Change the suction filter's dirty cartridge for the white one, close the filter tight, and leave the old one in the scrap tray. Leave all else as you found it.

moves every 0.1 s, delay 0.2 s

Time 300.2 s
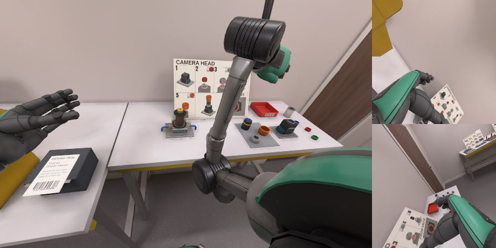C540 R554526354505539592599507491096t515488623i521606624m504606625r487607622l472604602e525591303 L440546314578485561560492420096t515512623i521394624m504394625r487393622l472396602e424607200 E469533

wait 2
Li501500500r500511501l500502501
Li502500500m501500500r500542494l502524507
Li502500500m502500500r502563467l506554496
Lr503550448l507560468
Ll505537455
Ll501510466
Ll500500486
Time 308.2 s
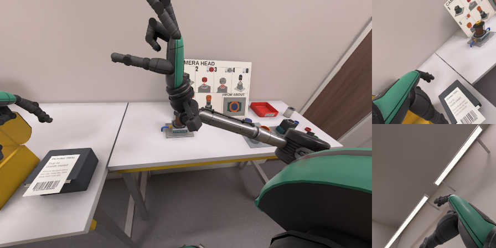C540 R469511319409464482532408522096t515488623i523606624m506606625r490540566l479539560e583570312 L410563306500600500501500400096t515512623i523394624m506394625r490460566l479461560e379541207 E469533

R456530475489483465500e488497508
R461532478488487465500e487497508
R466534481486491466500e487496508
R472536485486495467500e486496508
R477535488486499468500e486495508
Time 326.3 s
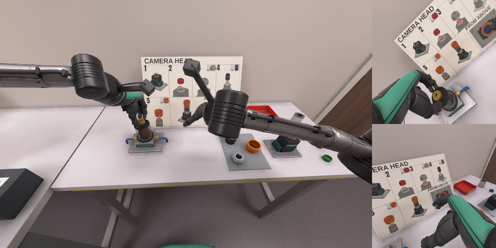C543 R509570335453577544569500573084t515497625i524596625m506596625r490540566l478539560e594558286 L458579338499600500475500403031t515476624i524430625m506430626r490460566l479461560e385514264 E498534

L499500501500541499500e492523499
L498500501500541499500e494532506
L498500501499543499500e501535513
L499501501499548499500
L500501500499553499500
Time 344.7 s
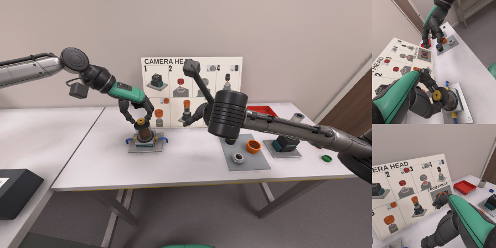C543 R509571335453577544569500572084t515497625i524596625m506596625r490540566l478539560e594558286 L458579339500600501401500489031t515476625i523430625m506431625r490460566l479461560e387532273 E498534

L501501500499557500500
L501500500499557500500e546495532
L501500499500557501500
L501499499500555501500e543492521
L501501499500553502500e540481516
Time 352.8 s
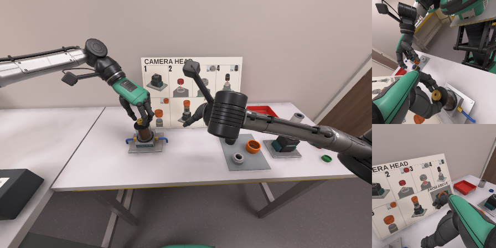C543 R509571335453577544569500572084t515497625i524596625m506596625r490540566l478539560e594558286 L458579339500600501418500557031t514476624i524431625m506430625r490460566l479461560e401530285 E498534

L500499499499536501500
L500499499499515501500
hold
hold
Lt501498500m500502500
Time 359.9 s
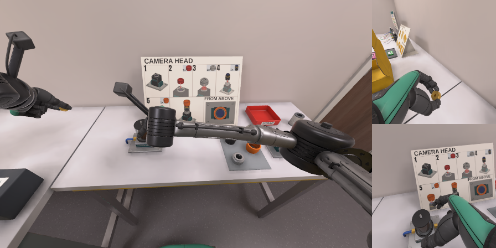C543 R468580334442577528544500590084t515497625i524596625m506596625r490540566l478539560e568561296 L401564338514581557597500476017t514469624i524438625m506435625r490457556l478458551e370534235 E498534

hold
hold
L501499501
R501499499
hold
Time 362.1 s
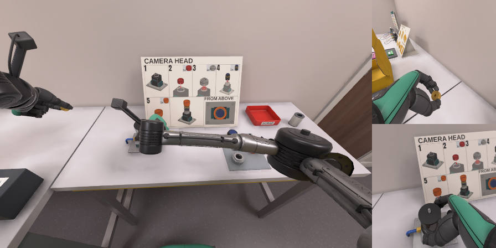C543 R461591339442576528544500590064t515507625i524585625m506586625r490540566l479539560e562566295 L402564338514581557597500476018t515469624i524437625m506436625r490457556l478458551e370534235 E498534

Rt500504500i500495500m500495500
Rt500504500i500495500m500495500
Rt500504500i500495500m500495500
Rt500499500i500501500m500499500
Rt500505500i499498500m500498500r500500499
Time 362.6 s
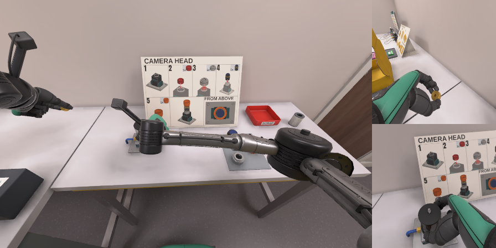C543 R461591339442576528544500590053t515511625i524579625m506579625r490540566l479539560e562566295 L402564338514581557597500476018t515469624i524437625m506436625r490457556l478458551e370534235 E498534

Rt500511499i499495499m500496499r500500497l500500498
Rt501515498i499492499m500494498
R500498500m500493498r500500497l501500497
R500495500t501515498i499491499m500492498r500500497
R500489500r500500497l501501498e500492503
R500483500m500492499r500500497l500500498
R501474500i500491499r500500497l500500498
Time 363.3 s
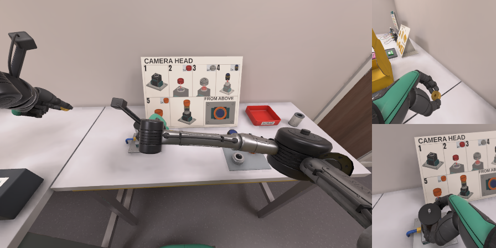C543 R461590339442577528544500590050t515513624i523578625m506578625r490540562l479539556e562565296 L402564338514581557597500476018t515469624i524437625m506436625r490457556l478458551e370534235 E498534

R501467500
R500463500t500515498r500501497l500501498e496483506
R499464500e495482506
R500471500e496486504
R500480500i499492499r499501499l500501499
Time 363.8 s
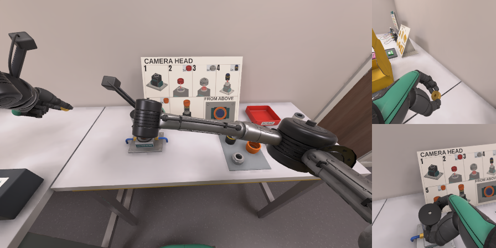C543 R461573339442576528544500590050t515513624i524578625m506578625r490541557l479540553e560558299 L402564338514581557597500476018t515469624i524437625m506436625r490457556l478458551e370534235 E498534

R500490500
hold
Rt502515498r500502499l500501499
hold
R502500499
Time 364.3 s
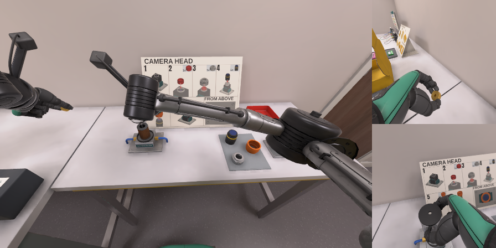C543 R461567339442576528544500590050t515513624i524578625m506578625r490542556l478541552e559555299 L402564338514581557597500476018t515469624i524437625m506436625r490457556l478458551e370534235 E498534

R510500496500501500500
R520500492500503500500
R533500487500504500500
R542501484500505500500e533503493
R547501482499506500500e536502491
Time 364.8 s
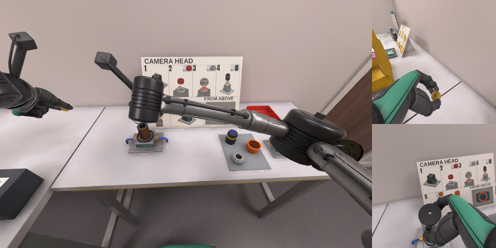C543 R469568336443576530547500589050t516513624i524578625m506577625r490543556l478542551e566557298 L402564338514581557597500476018t515469624i524437625m506436625r490457556l478458551e371534235 E498534

R546502482499507499500e536503489
R541507483499506499500e532505487
R534513486500505499500e530506486
R525524490e524510486
R516532494499502499500e518512487
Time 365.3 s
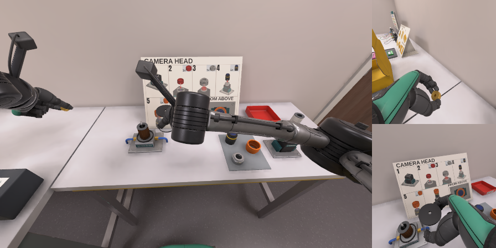C543 R490570328446577535555500584050t516513624i524578625m506577625r490543556l478542551e584559292 L402564338514581557597500476018t515469624i524437625m506436625r490457556l478458551e370534235 E498534

R509540496e512515488
R504542497499500499500e509515488
R503543498e506515489
R502539498e505513490
R502530499e503510493
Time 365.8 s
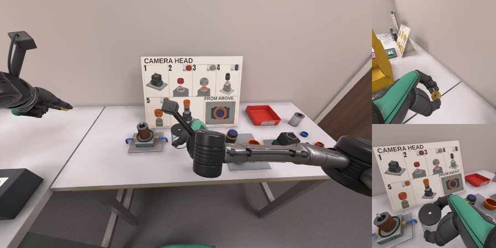C543 R496591325448578536557500582050t516513624i524578625m506577625r490543556l478542551e590567285 L402564338514581557597500476018t515469624i524437625m506436625r490457556l478458551e370534235 E498534

R501519499
R501511499499500499500
R500506500
R500502500500500500500
hold
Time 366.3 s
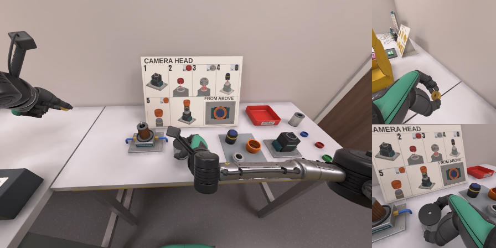C543 R497601325449578535557500582050t516513624i524578625m506577625r490543556l478542551e591570283 L402564338514581557597500476018t515469624i524437625m506436625r490457556l478458551e370534235 E498534

hold
Rt500512499i499494500m500495499
Rt500504500i500498500m500498500
Rt500499500i500501500m500501500
R500500500t500499500i500501500m500501500
Rt500498500i500502500m500502500
Rt500498500i500502500m500502500
Rt500495500i500506500m500507500r500499501l500499501
Rt500491500i500511500m500512500r500499502l500500503
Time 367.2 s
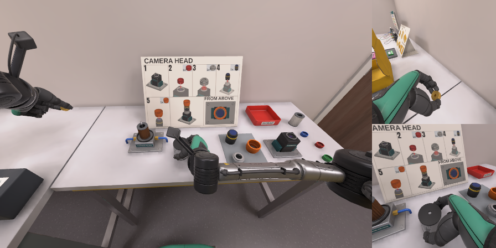C543 R497602325449578535557500582057t516509624i524581625m506580625r490543556l478542551e591570283 L402564338514581557597500476018t515469624i524437625m506436625r490457556l478458551e370534235 E498534

Rt499488500i499514500m500515500r500498506l500499504
Rt499492500r500499504l501498506
Rr500499507
Ri500502500r500499505l500500502
Rr500499503l500500502
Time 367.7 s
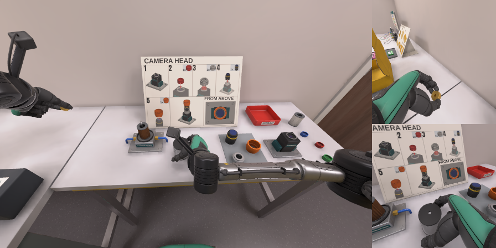C543 R497602325449578535557500582084t515497624i524595626m507596626r490541562l478540557e591570283 L402564338514581557597500476018t515469624i524437625m506436625r490457556l478458551e370534235 E498534

Rr500500501
R501498499r500500501l501499502
R504492497
R508485495
R514476491
R517469489e515485497
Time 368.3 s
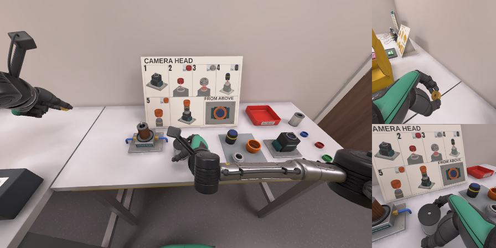C543 R498599324449578535557500582084t515497624i524597626m507597626r490540566l479539560e593569282 L402564338514581557597500476018t515469624i524437625m506436625r490457556l478458551e370534235 E498534

R510465492e509484502
R499465498501498501500e499486507
R482468507501497502500e485490515
R469473514501496502500e473493521
R460480518501495502500e467495522
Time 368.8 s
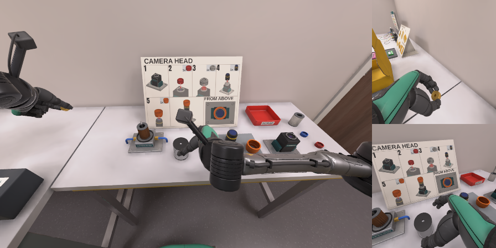C543 R501583321447577535555500583084t515497624i524597626m506597626r490540566l479539560e594562285 L402564338514581557597500476018t515469624i524437625m506436625r490457556l478458551e370534235 E498534

R457487519501494502500e465497519
R455493519501494502500e464499516
R456497519501494501500e465499514
R464500516501495501500e472499510
R474501511501497501500e481499506
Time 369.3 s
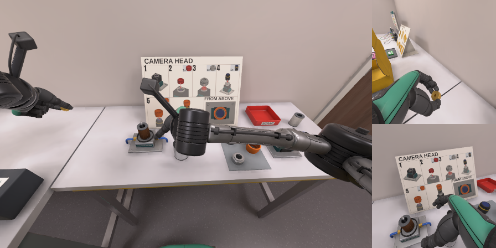C543 R479575331442575531547501588084t515497624i524597626m506597626r490540566l479539560e575561295 L402564338514581557597500476018t515469624i524437625m506436625r490457556l478458551e370534235 E498534

R487500506
R497500501501499501500
hold
hold
R496507502t500502500i500498500m500498500
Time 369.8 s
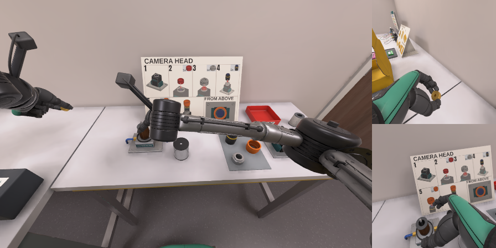C543 R470575335440574529543500590084t515497624i524597626m506597626r490540566l479539560e571560296 L402564338514581557597500476018t515469624i524437625m506436625r490457556l478458551e370534235 E498534

R492514504t500508500i500492500m500492500
R489519505t500511500i500489500m500488500
R487522506t500511500i500489500m500488500
R486521506t500501500i500501500m500499500
R487517505t500506500i500498500m500498500r500500499l500500499
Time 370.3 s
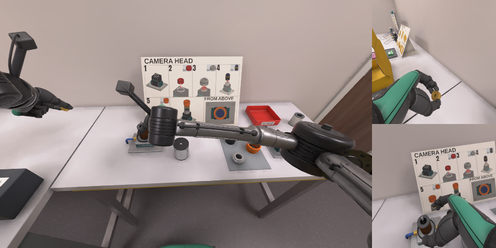C543 R467581337440574529543500590066t515506625i524587626m506587626r490540566l479539560e567564296 L402564338514581557597500476018t515469624i524437625m506436625r490457556l478458551e370534235 E498534

R490512504t500503500i500496500m500496500r500501500l500500499e491501501
R494508503i500497500r500501500l501500500
R497503501t500502500i500496500r500500501l500500501
Rt500505499i500498499m500498499r500500499l501500500
R500500500t500501500i500499500m500500499r500499500l500499500
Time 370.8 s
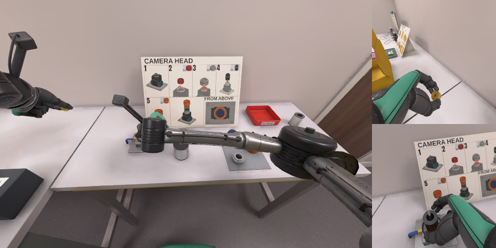C543 R461589339440574529543500590055t515512625i524583626m506581626r490541566l479539559e563565296 L402564338514581557597500476018t515469624i524437625m506436625r490457556l478458551e370534235 E498534

Ri500499500l500499500
Rt500502500i500497500m500498500l499500500
Rt500505500i500495500m500496501l500501500
Ri500495500m500496501
Rt500504500i500495500m500495500
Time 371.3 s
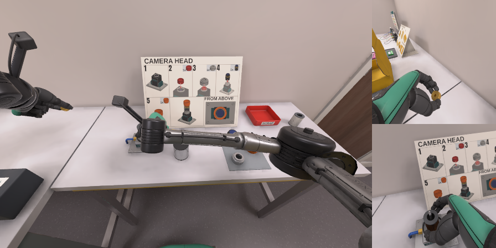C543 R461589339440574529543500590047t515516624i524578625m506578625r490540566l478539560e563565296 L402564338514581557597500476018t515469624i524437625m506436625r490457556l478458551e370534235 E498534

Rt500504500i500495500m500495500
Rt500504500i500495500m500495500
Rt500504500i500495500m500495500
Rt500499500i500499500m500494500
Rt500504499i500498499m500498499
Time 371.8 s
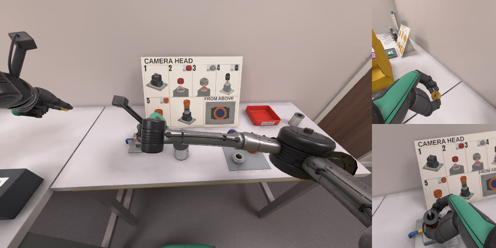C543 R461589339440574529543500590036t515520625i524571626m506571626r490540566l479539560e563565296 L402564338514581557597500476018t515469624i524437625m506436625r490457556l478458551e370534235 E498534

Rt501511498i500496499m500497498r500501498l500500498
Rt501517497i499494499m500496498r500500497
Rt501515497i499494499m500494498r500500497l501500497
Rt501514497i499492498m500493498r500500497
R500497500r500500497l501501498
R500494500r500500497l500500498
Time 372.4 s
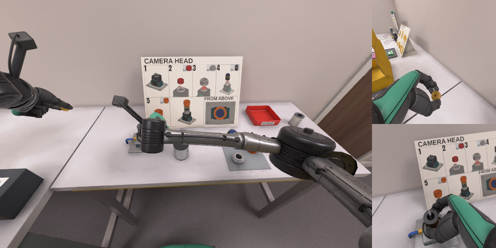C543 R461589339440574529543500590034t515522624i524571625m507571625r490540563l479539557e563565296 L402564338514581557597500476018t515469624i524437625m506436625r490457556l478458551e370534235 E498534

R500489500
R500483500r500500497l500500498
R500475500
R500467500r500501498l500501498e497485505
R501464500e496482506
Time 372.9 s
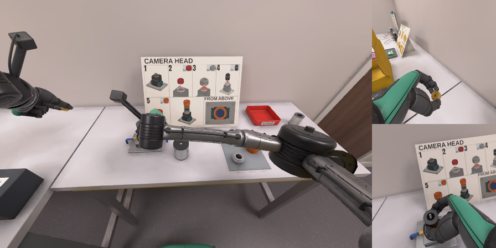C543 R461583339439574529543500590034t515522624i524570625m507570625r490540559l479540554e562563297 L402564338514581557597500476018t515469624i524437625m506436625r490457556l478458551e370534235 E498534

R500464500e495483506
R500472500r499501499l500501499e495487504
R500480500
R500489500
Rt501515497r500501499l500501499
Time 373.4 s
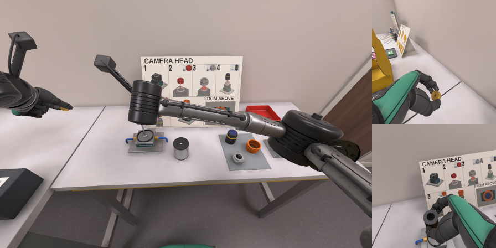C543 R461566339439574529543500590034t515522624i524570625m507570625r490541557l478541552e560555299 L402564338514581557597500476018t515469624i524437625m506436625r490457556l478458551e370534235 E498534

hold
hold
R511500503500503500500
R524500506500505500500
R538500510500508500500
R548500513500510500500e532500494
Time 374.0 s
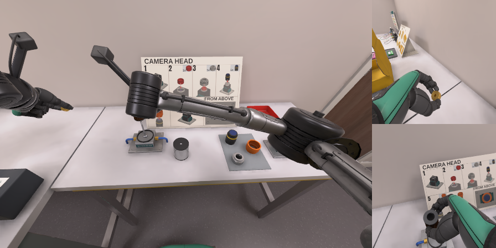C543 R464565340440574530546500589034t515522624i524570625m507570625r490542556l478542551e564556299 L402564338514581557597500476018t515469624i524437625m506436625r490457556l478458551e371534235 E498534

R552500515500511500500e535498492
R553499515500511500500e534499490
R552499514500512499500e533500488
R552500514500512499500e531499487
R552500515500512500500e531498485
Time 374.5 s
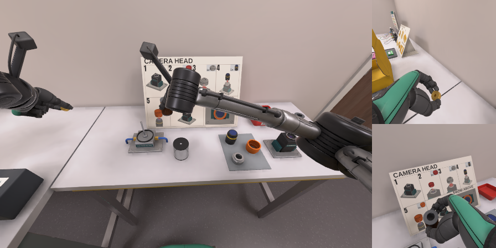C543 R490565347447574541561500579034t515522624i524570625m507570625r490542556l478542551e581556294 L402564338514581557597500476018t515469624i524437625m506436625r490457556l478458551e370534235 E498534

R553501515499511500500e530499484
R553499515500511500500e528498483
R552500515500512499500e526497483
R552500515500512499500e523496483
R552500515500511500500e522496483
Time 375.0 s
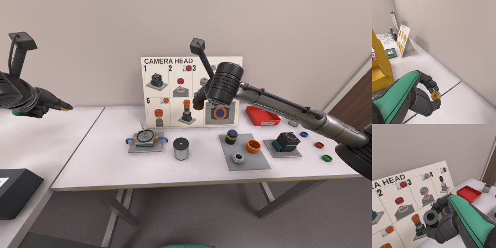C543 R519565355457574551576500565034t515522624i524570625m507570625r490542556l478542551e597555285 L402564338514581557597500476018t515469624i524437625m506436625r490457556l478458551e370534235 E498534

R552500515500511500500e521496483
R552500515500512500500e518495484
R552500515500512499500
R552500515500512499500 Lt500489498m499506498
R552502514500511500500
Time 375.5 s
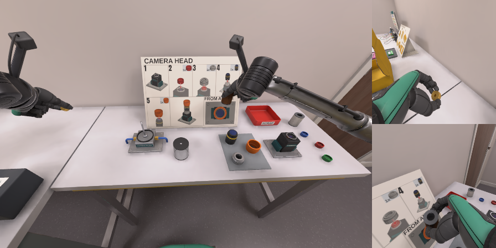C543 R547565364468574559588500547034t515522624i524570625m507570625r490542556l478542551e607553276 L402564338514581557597500476018t515469624i524437625m506436625r490457556l478458551e370534235 E498534

R550506514500511500500
R548511514500511500500e508499490
R545517513500510500500e507499491
R544523512500510499500e506501491
R540528511500509499500
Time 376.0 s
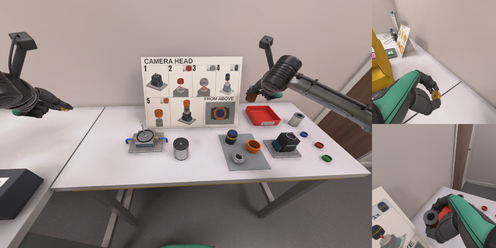C543 R576570372482575564596501527034t515522624i524570625m507570625r490542556l478542551e613552269 L402564338514581557597500476017t515469625i524437625m505435625r490457556l478458551e370534235 E498534

R532526509501507500500
R522520506501505500500
R511511502500503500500
R503503500
hold
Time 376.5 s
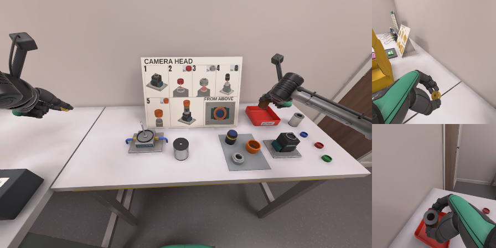C543 R591581376489574566599500516034t515522624i524570625m507570625r490542556l478542551e613554267 L402564338514581557597500476017t515469625i524437625m505435625r490457556l478458551e370534235 E498534

Lt499490497
hold
hold
R504509502
R508520504
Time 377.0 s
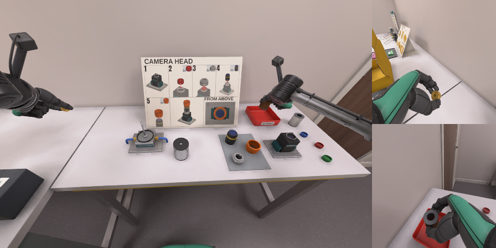C543 R592581376490574566599500516034t515522624i524570625m507570625r490542556l478542551e613555267 L402564338514581557597500476018t514469624i524437625m505435625r490457556l478458551e370534235 E498534

R508530503499500500500
R505534501
R502528500499500499500
R501518499e499502501
R500509500
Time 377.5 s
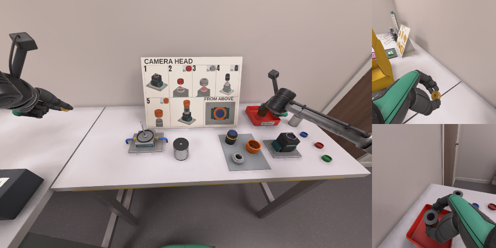C543 R595596378490575565599500515034t515522624i524570625m507570625r490542556l478542551e612559267 L402564338514581557597500476018t514469624i524437625m505435625r490457556l478458551e370534235 E498534

R500506500
hold
hold
hold
Rt500507498i499496499m499497499
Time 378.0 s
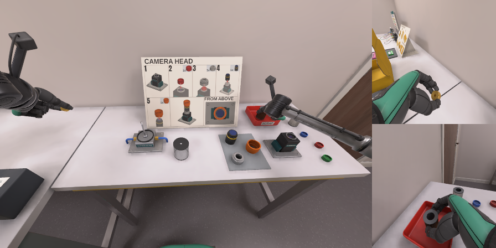C543 R595598378490575565599499516034t516522624i524571625m507570625r490542556l478542551e613559267 L402564338514581557597500476018t514469624i524437625m505435625r490457556l478458551e370534236 E498534

Rt499500500i500500501m500499500
R500503500t500499500i500501500m500501500
R500502500t500499500i500501500m500502500 L500499500
Rt500498500i500502499m500503500
Rt500497500i500503500m500503500
Rt500492500i500508500m500508500r500500503l501498502
Rt499488500i500513500m500513500r500499504l500499502
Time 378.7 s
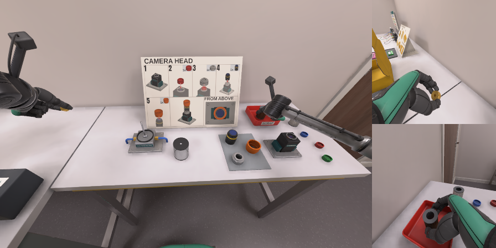C543 R595598378490576565599499516040t516519624i524574625m507574625r490542556l478542551e612559267 L401564338514581557597500476018t514469624i524437625m505435625r490457556l478458551e370534235 E498534

Rt499489500i500512500m500513500r500497505l500499504
Rr500499505l500499503
Rr500500504l501497504
Rr500501503l501498503
Rt500499500r500500502l501500504
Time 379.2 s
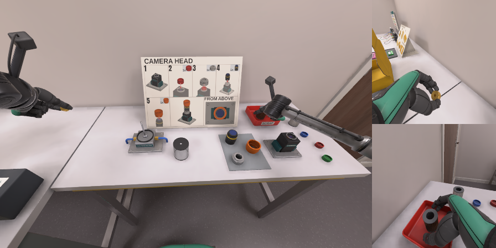C543 R595598378490576565599499515067t515506624i524587625m507588625r490540563l478540555e612559267 L401564338514581557597500476018t514469624i524437625m505435625r490457556l478458551e370534235 E498534

Rr500500502l500500502
hold
R500499500
R501495497
R501489493
R502481486
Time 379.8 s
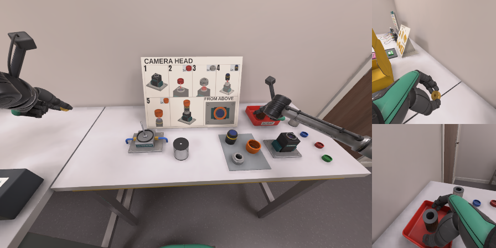C543 R595598378490576565599500515068t515505624i524588625m507588625r490540566l478539559e613558267 L401564338514581557597500476018t514469624i524437625m505435625r490457556l478458551e370534235 E498534

R504473480
R509471477499501501500
R517474478499503501500
R528483481499505500500
R540493484498507500500
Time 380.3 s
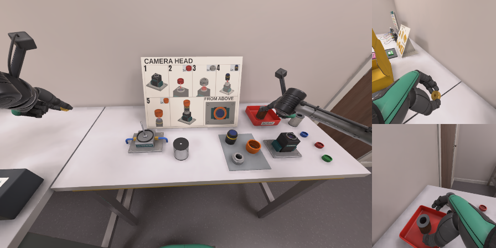C543 R597586369491576565599500514068t515505624i524588625m507588625r490540566l478539559e619552259 L401564338514581557597500476018t514469624i524437625m505435625r490457556l478458551e370534235 E498534

R546500486498509500500
R549503486498510500500
R545506486498509500500 Lt501490496
R540508488498508499500
R528507492498506499500
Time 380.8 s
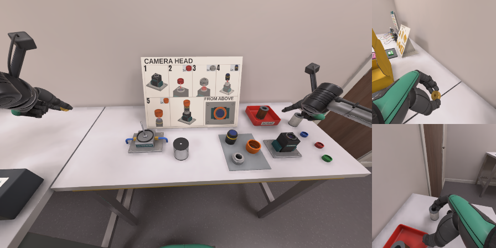C543 R622585359501578563600500498068t515505624i524588625m507589625r490540566l478539559e623547249 L401564338514581557597500476017t514469624i524437625m505435625r490457556l478458551e370534235 E498534

R514504496
hold
R500499500500501500500
hold
hold
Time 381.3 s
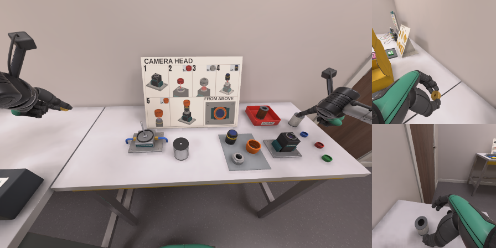C543 R630587357505579561600500493068t515505624i524588625m507589625r490540566l478539559e624547247 L401564338514581557597500476017t515469624i524437625m505435625r490457556l478458551e370534235 E498534

R500506504t500505500i500494500m500495500
R500513508
R500521512t500505500i500494500m500495500e495507512
R501523514t500504500m500496500
R500521515m500499500
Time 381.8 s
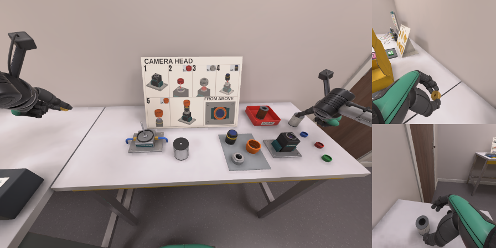C543 R630591359505579561600500492059t515509624i524582625m507584625r490540566l478539559e623549251 L401564338514581557597500476017t515469624i524437625m505435625r490457556l478458551e370534235 E498534

R500520513t500507500i499496500m500496500r500500498l501501499
R500514510t500501500i500499500m500499500r500500501l501501500
R500508506t500505500i500497500m500496500r500500499
R500503503t500498500i500502500m499500500r500500501l500500501
Rm500501500
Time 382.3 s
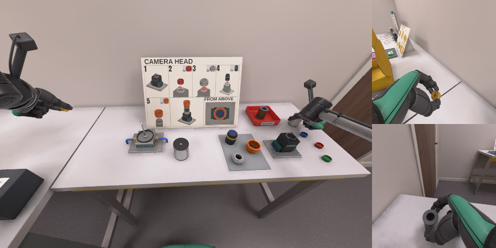C543 R630601366505579561600500492050t515515624i524579625m507580625r490540566l479539559e619554256 L401565338514581557597500476017t515469624i524437625m505435625r490457556l478458551e370534235 E498534

hold
Rt500499500
Rt500503500i500497500m500497500
Rt500505500i500495500m500495500
Rt500505500i500495500m500495500
Rt500504500i500495500m500495500
